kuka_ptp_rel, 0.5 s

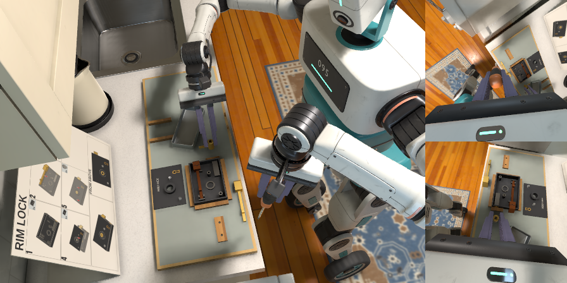R joints 71 53 -72 117 -89 66 -19, 430 -85 976, 10 54 -84, 98 -19 0, 16. L joints 141 56 -110 114 -58 90 110, 383 222 1165, 12 -12 -99, 80 -57 17, 28. Torso joints 392. Base. Camera 565 574 1932, -12 -56 -82, -94 34 -9

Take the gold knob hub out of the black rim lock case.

R: PTP_REL {A1 -1.34, A2 -0.06, A3 -0.63, A4 -0.36, A5 -1.15, A6 -1.13, A7 -0.65}
R: GRIP(36.4)
L: GRIP(0.0)
